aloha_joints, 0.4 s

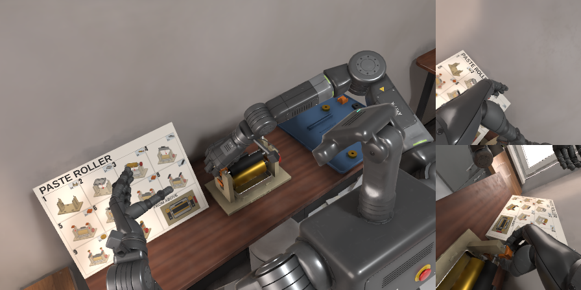R joints 122 12 -106 97 95 -38 -9, 475 125 136, 41 0 -91, -2 100 -1, 23, tips 14 28 124, 21 65 125, 4 66 125, -13 59 122, -27 62 109. L joints 37 38 53 129 87 -92 87, 355 367 360, 47 -88 7, -88 -47 -3, 96, tips 15 12 123, 21 -106 124, 4 -106 125, -13 -107 122, -28 -104 102. Torso joints 225. Base. Camera -253 456 1002, 66 -30 -69, -51 -85 -11
[0.649, 0.658, 0.933, 2.253, 1.511, -1.601, 1.514, 1.00, 0.015, 0.012, 0.123, 0.021, -0.106, 0.124, 0.004, -0.106, 0.125, -0.013, -0.107, 0.122, -0.028, -0.104, 0.102, 2.133, 0.201, -1.849, 1.694, 1.666, -0.656, -0.162, 0.24, 0.014, 0.028, 0.124, 0.021, 0.065, 0.125, 0.004, 0.066, 0.125, -0.013, 0.059, 0.122, -0.027, 0.062, 0.109, 0.225, 0.000, 0.000, 0.000]

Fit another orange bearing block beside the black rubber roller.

[0.649, 0.659, 0.932, 2.254, 1.511, -1.601, 1.514, 1.00, 0.015, 0.012, 0.123, 0.021, -0.106, 0.124, 0.004, -0.106, 0.125, -0.013, -0.107, 0.122, -0.028, -0.104, 0.102, 2.122, 0.203, -1.861, 1.705, 1.640, -0.641, -0.144, 0.08, 0.014, 0.035, 0.123, 0.021, 0.061, 0.124, 0.004, 0.063, 0.124, -0.013, 0.059, 0.122, -0.027, 0.062, 0.109, 0.225, 0.000, 0.000, 0.000]
